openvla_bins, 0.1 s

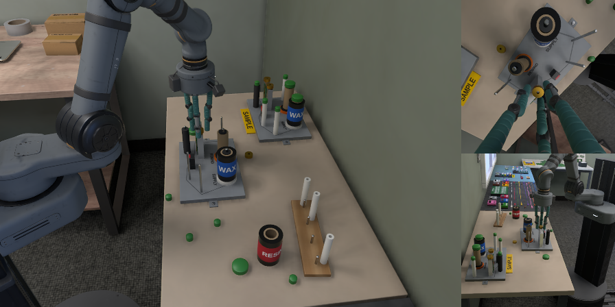R -92 -73 1052, 0 78 62, -5 62 -78, 33. Base. Camera 718, 0 -78 -62

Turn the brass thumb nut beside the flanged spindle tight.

128 128 128 128 128 128 27 128 128 128
